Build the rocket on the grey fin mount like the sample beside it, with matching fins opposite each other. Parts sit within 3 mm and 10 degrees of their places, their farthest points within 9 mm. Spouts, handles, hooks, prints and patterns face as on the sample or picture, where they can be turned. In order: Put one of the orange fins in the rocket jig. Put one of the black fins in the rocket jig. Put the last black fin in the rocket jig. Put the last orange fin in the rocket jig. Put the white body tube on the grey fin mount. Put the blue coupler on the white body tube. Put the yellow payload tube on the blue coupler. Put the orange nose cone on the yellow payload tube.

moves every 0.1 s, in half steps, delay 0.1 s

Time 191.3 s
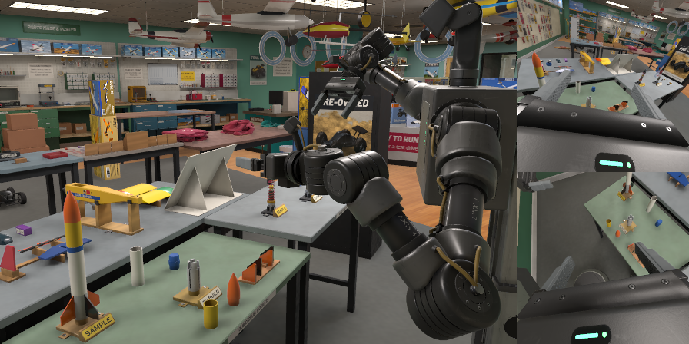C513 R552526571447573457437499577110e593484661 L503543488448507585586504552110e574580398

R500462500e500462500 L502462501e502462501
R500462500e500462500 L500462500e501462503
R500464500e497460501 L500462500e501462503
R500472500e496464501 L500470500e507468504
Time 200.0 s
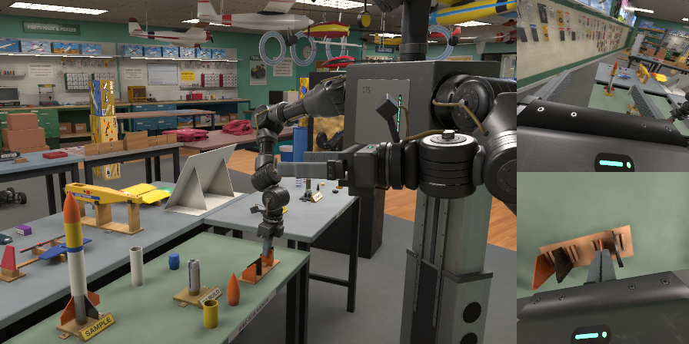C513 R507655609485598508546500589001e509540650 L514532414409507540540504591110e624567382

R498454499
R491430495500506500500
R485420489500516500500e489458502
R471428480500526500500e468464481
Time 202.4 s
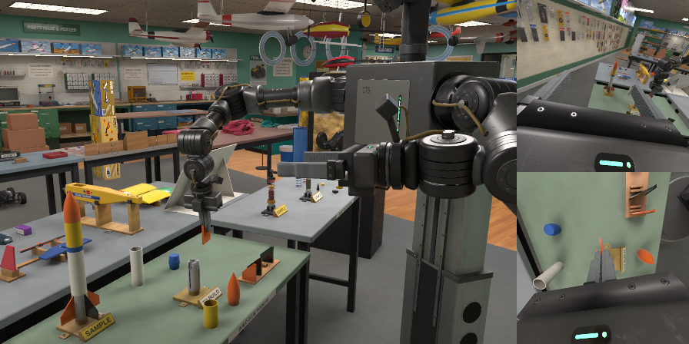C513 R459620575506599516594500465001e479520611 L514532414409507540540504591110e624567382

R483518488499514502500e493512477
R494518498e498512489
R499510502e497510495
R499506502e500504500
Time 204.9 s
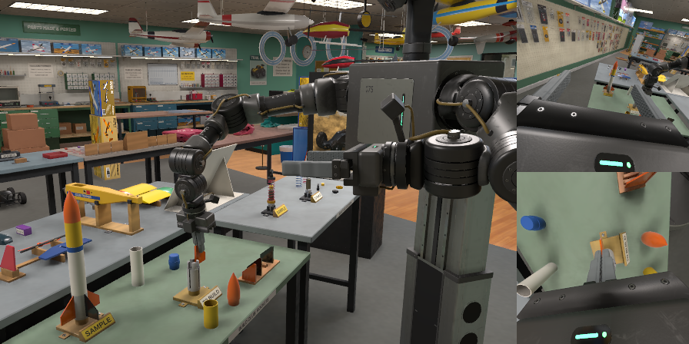C513 R456633564508599515589500455001e477529594 L516531414409506540540504591110e624567382

R492514504
hold
R493516502
R499526502
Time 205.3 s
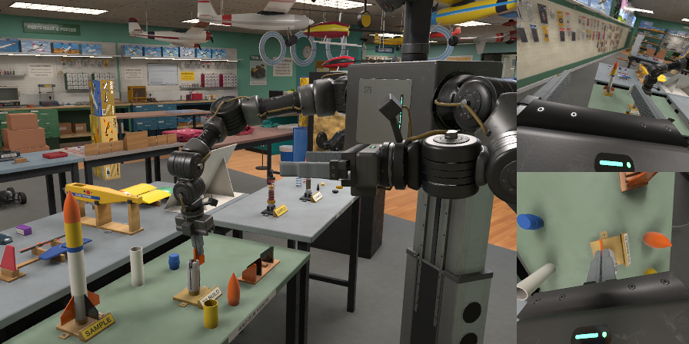C513 R455634565509598515589499455001e477530594 L515531414409507540540504591110e624567382

R504540499
R507552498
R507554498500502500500
R504548499
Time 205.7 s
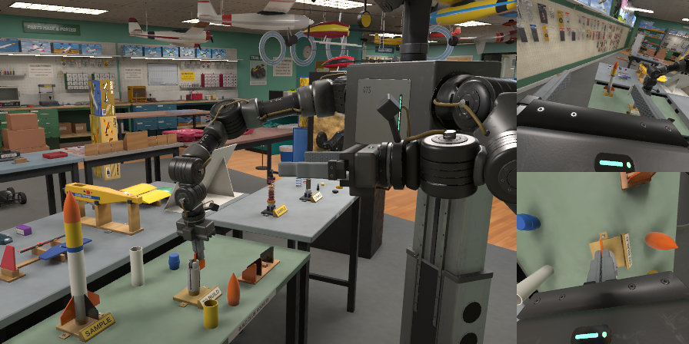C513 R456639564508598515589500455001e477533593 L515532414409507540540504591110e624567382

R504544499501502498500
R504538499501502498500
R504534499
R502534501e505516485
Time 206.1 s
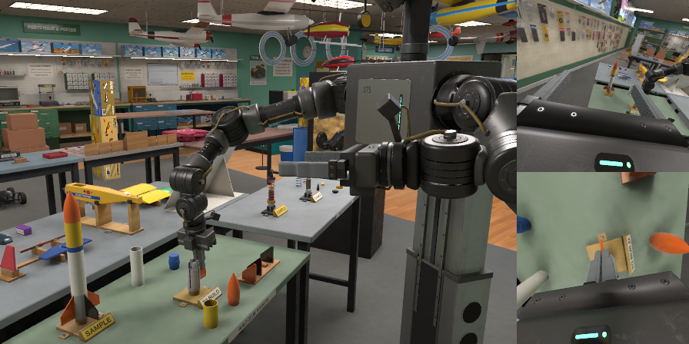C513 R456646564508599515588500453001e478539591 L515532414409507540540504591110e624567382

R502536501
hold
R502534501
hold
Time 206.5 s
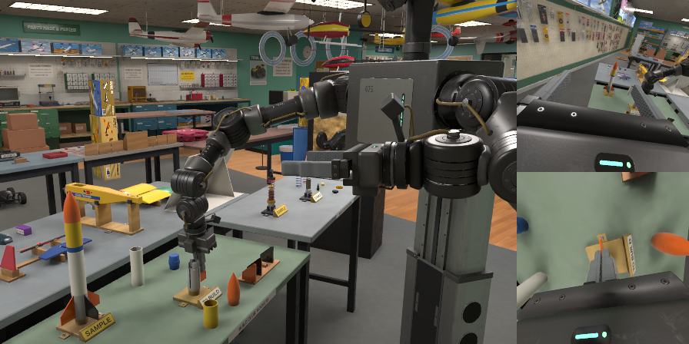C513 R456648564507599515588501453001e478540590 L516531414409506540540504591110e624567382

hold
R502518501501494498500
R500504500501488498500
R500500500
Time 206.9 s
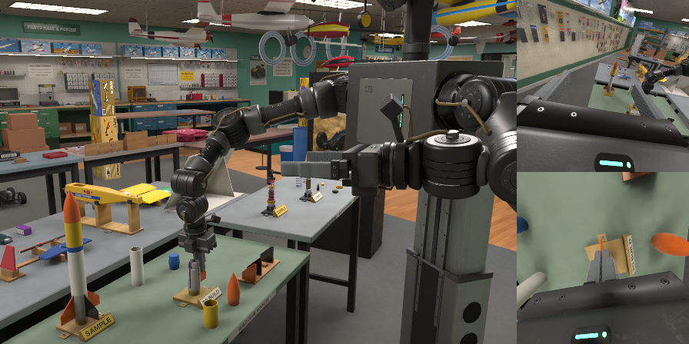C513 R456648564507599515589501454001e478539590 L515532414409507540540504591110e624567382

hold
hold
R503500499500498500525
hold
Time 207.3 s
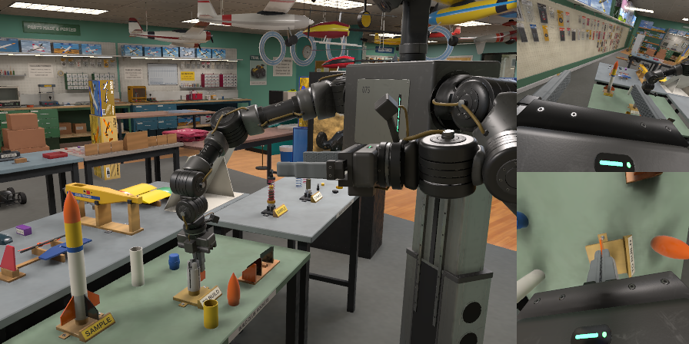C513 R456648564507599516590500457001e478539590 L514532414409507540540504591110e624567382

hold
hold
hold
hold
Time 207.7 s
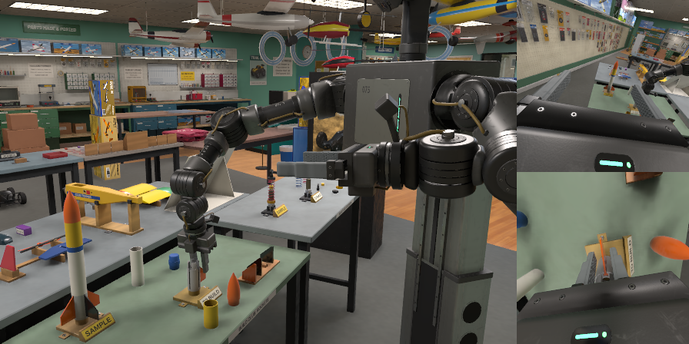C513 R456648564507599515591500458026e478539590 L514532414409507540540504591110e624567382

hold
hold
R500482500
R500458500500502500500
R504434506500504500500
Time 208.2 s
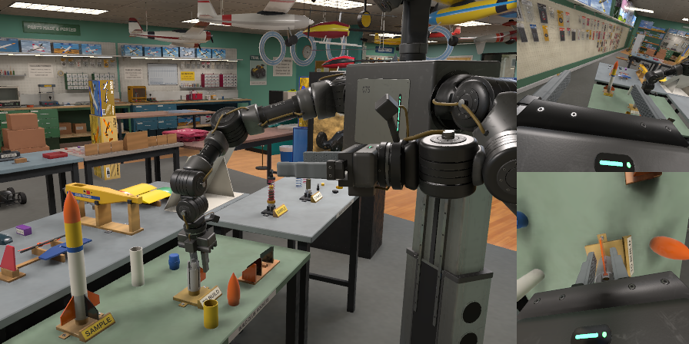C513 R456646564507599515591500458026e478538591 L514532414409507540540504591110e624567382

R513422513500510500500
R525440525501522498500e499458546
R538470536501532498500
R545490543501536498500
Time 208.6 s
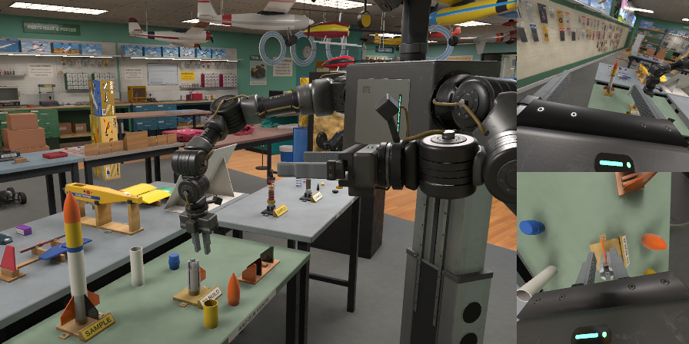C513 R459632567508599515587500450026e477528599 L514532414409507540540504591110e624567382

R545498543501538498500
R543502540501538498500
R545504541501538498500
R545504543501536498500
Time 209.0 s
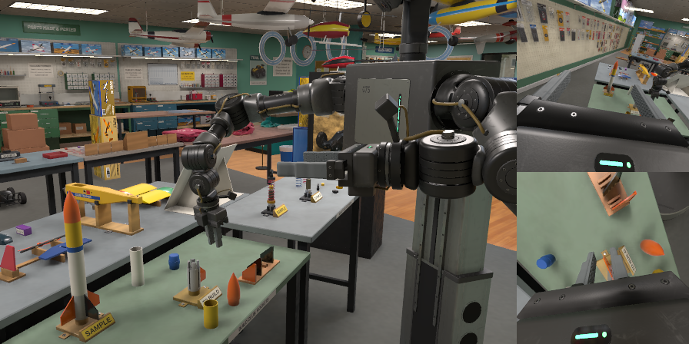C513 R468631576513598512570500428026e480528612 L514532414409507540540504591110e624567382

R545506543501536498500
R545506543500538500500
R545506541500538500500
R543506540501536498500e528498549
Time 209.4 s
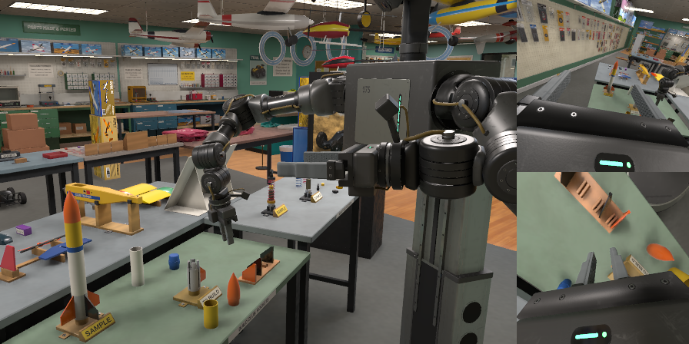C513 R478632585516598509547500412026e486530625 L514532414409507540540504591110e624567382

R543508540501536498500
R543506540501536498500
R543506540500538500500
R543506542500538500500
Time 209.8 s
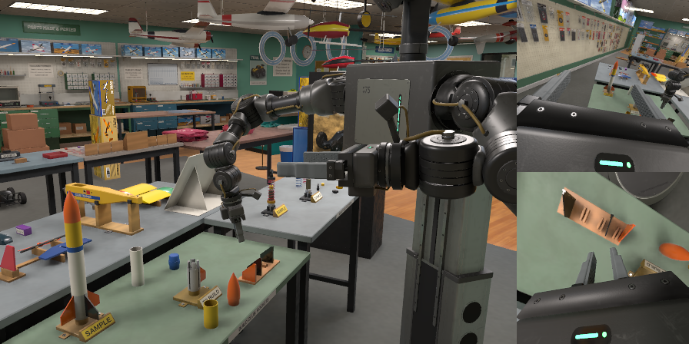C513 R487633594519598505522500402026e493530636 L514532414409507540540504591110e624567382

R543506542499536497500
R543506540499536497500
R543506540500536500500
R542508539500536500500
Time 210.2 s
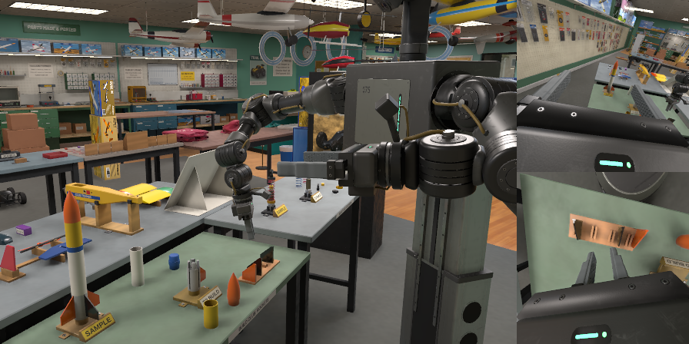C513 R496635602520598499494500400026e503530647 L514532414409507540540504591110e624567382

R542510539498538499500
R540514539501536498500
R537518536501532498500
R524524523498522499500
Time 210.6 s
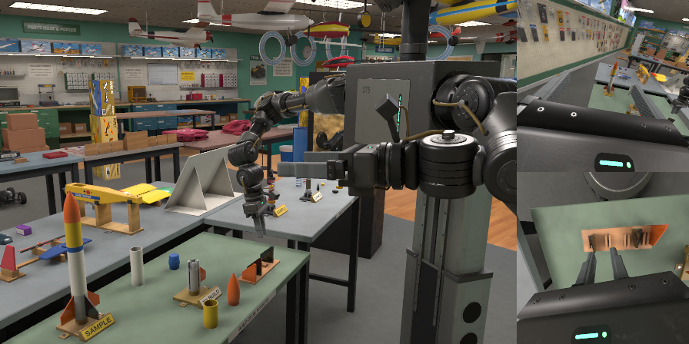C513 R505637611520598493466500406026e513528656 L514532414409507540540504591110e624567382

R513528513500512500500
R507522504500504500500
R502512501
hold
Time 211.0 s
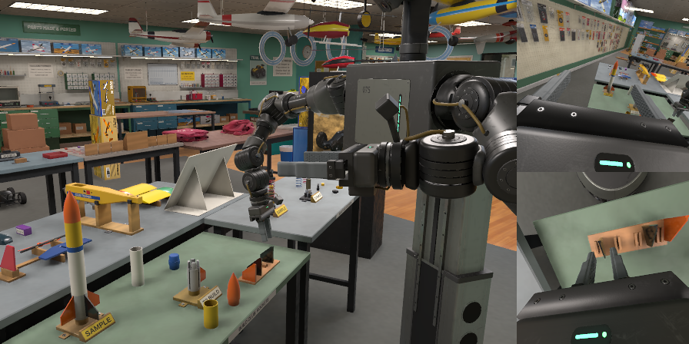C513 R509642615519598491456500410026e516530658 L514532414409507540540504591110e624567382

R500502500
hold
hold
hold
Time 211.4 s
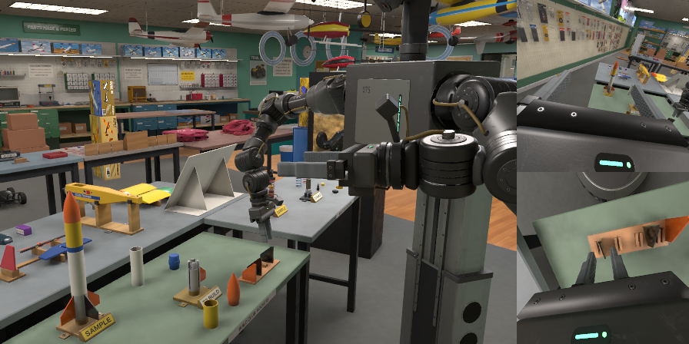C513 R509643615519598491456500410026e516530658 L514532414409507540540504591110e624567382

R499516502
R501534504e487514487
R503546505e484520484
R499548502
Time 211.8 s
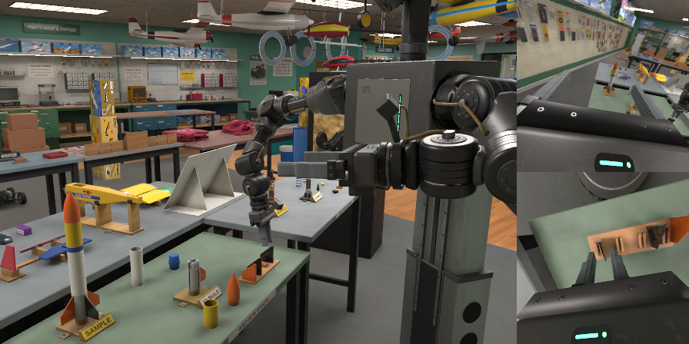C513 R509648615519598491456500410026e515531657 L514532414409507540540504591110e624567382

R499542502
R500534500
R502520501
hold
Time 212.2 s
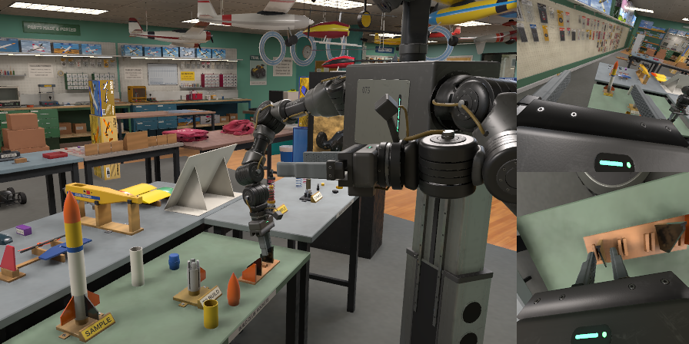C513 R509656615519598491456500410026e512537654 L514532414409507540540504591110e624567382

hold
R500498500500502500474
hold
hold
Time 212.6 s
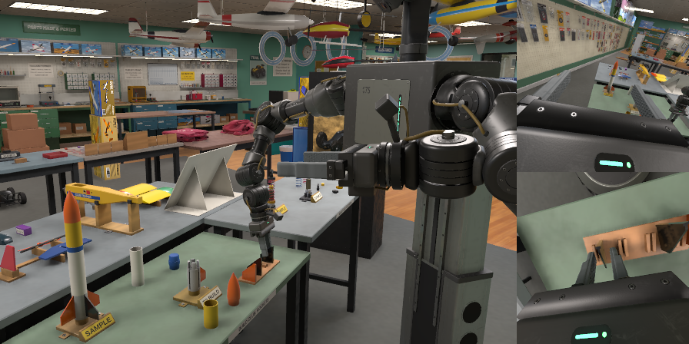C513 R509656616519598491456500410022e512537653 L514532414409507540540504591110e624567382

R500500500
hold
hold
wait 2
R500478500
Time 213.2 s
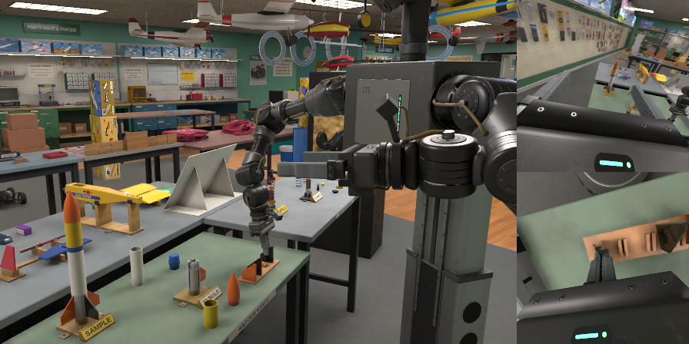C513 R509656616519598491456500410001e512537653 L514532414409507540540504591110e624567382

R498456499500498500500
R496436494500490500500
R493426489500482500500
R486438480500472500500
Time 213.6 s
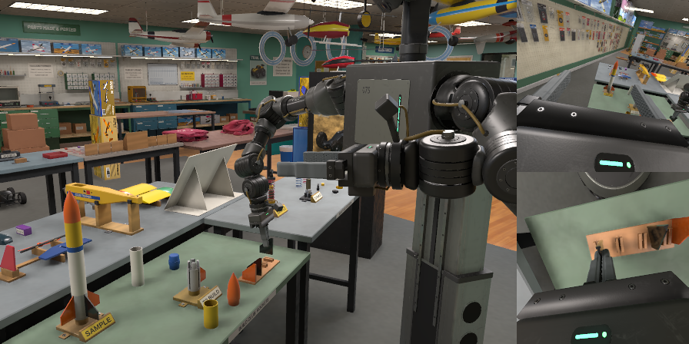C513 R508646615519598491460500408001e514533656 L514532414409507540540504591110e624567382

R483458475500464500500
R479472474500462500500
R479480474501462498500e463498471
R479482474501460498500e460496468
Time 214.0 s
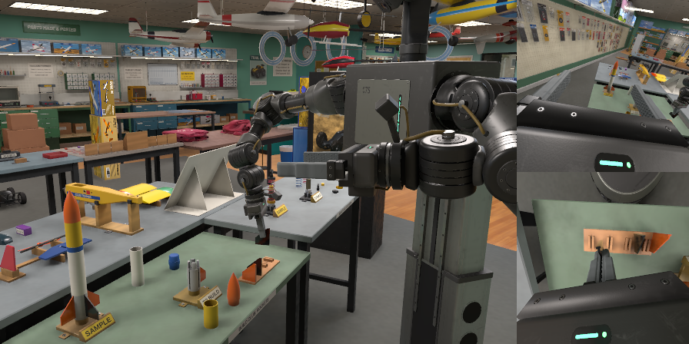C513 R505637610520598497485500401001e511529655 L514532414409507540540504591110e624567382

R481484475500460500500e466500469
R481486475500460500500e467502468
R481490475500462500500e467500468
R479490474500462500500
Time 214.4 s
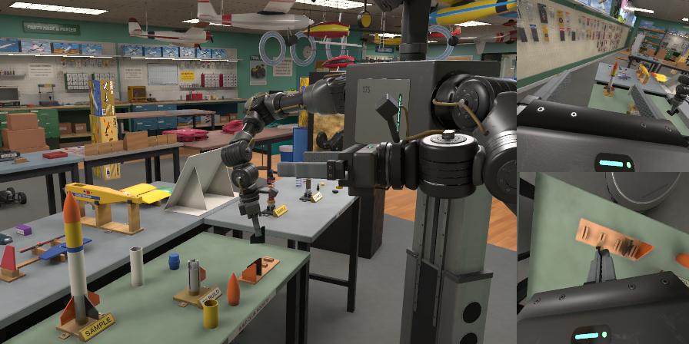C513 R501634604521598503515500401001e504529648 L514532414409507540540504591110e624567382

R481492475502462501500
R479492474500462500500
R479492474500462500500
R479492474500462500500
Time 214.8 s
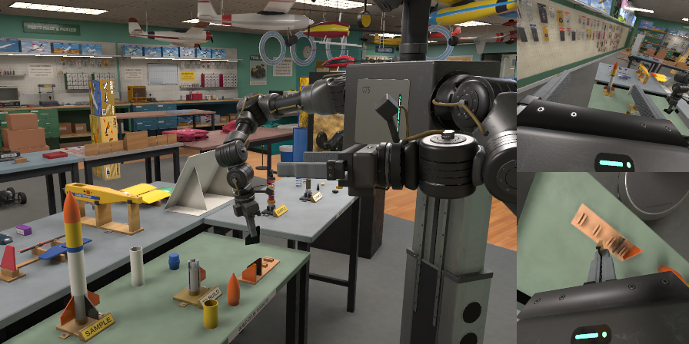C513 R496632599519598509542500409001e497529641 L514532414409507540540504591110e624567382

R479492474500460500500
R479492476500460500500
R479494474500462500500
R479494474502462501500
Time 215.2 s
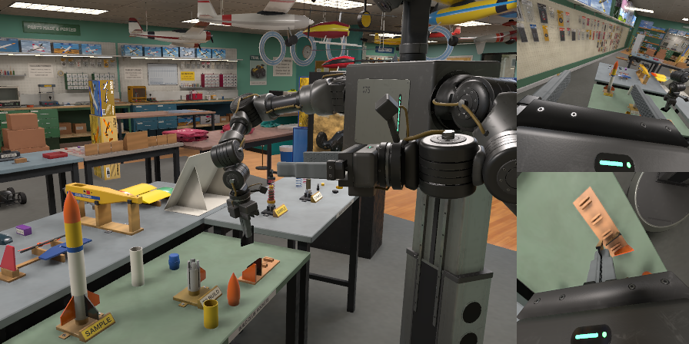C513 R492630593516598514567500426001e491529633 L514532414409507540540504591110e624567382

R477494473502462501500e475492462
R477492473500462500500e477490463
R479492474500462500500e480492466
R479492474500460500500e479490461
